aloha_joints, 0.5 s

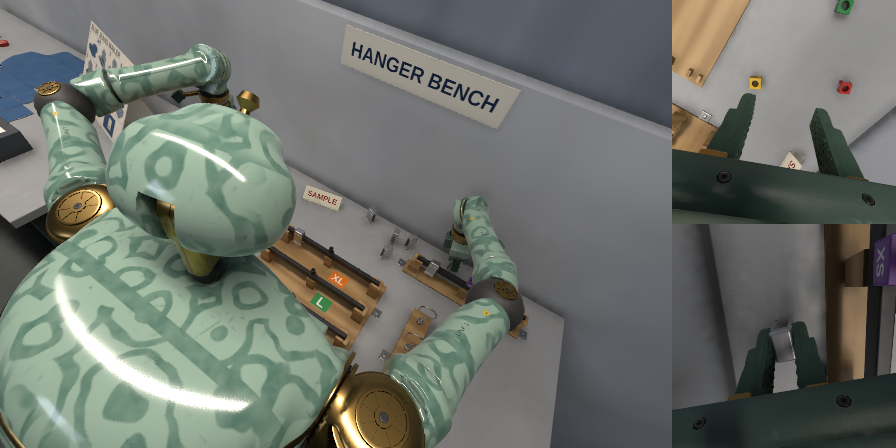R joints 92 25 -94 49 -135 101 78, 655 -305 37, 3 -24 -97, -99 -14 0, 17. L joints 113 72 -90 104 140 -125 11, 463 398 211, 0 0 -100, 91 40 0, 50. Torso joints 266. Base. Camera 1 -184 751, 59 26 -76, 54 -83 14
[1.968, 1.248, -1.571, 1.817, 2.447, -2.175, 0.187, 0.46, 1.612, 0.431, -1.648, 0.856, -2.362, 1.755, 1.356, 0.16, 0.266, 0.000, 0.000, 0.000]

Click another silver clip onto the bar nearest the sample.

[1.968, 1.249, -1.571, 1.818, 2.447, -2.175, 0.187, 0.46, 1.689, 0.465, -1.667, 0.936, -2.359, 1.839, 1.346, 0.00, 0.266, 0.000, 0.000, 0.000]
